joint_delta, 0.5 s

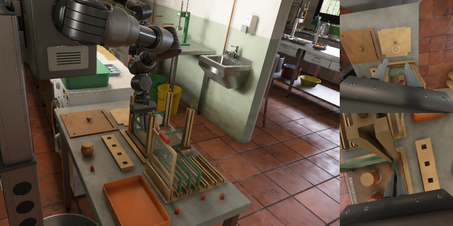R joints 78 -15 -131 78 -71 -1 101, 410 -52 121, -2 -34 -94, -100 7 0, 5. L joints 99 32 -115 99 -69 4 41, 530 253 306, 0 0 -100, 90 -43 0, 45. Torso joints 927. Base. Camera -183 -975 762, 56 70 -45, 81 -57 12

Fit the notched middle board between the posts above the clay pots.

R515506513522492502509514 L486501496492509489492500 B500500500
